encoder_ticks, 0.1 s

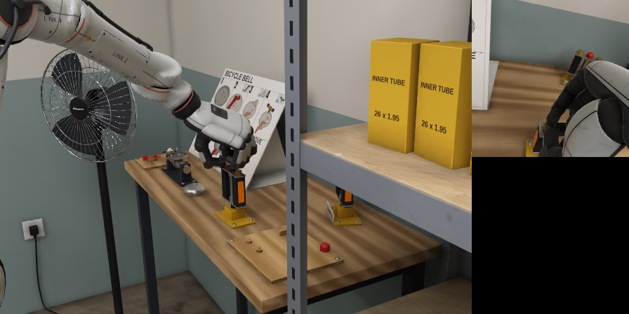R joints -16 17 100 -56 43 90, 735 119 119, 26 23 -94, 67 -74 1, 0, tips 21 51 154, 26 79 157, 9 63 93, -14 60 82, -31 58 75. Torso joints 441. Camera -137 -647 506, 73 62 -30, 64 -77 -4
1864,2240,3187,1413,2538,3068,0,21,51,154,26,79,157,9,63,93,-14,60,82,-31,58,75,441

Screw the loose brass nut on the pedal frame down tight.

1834,2267,3153,1354,2645,3154,0,28,68,145,29,63,147,9,63,91,-14,60,81,-30,59,74,441
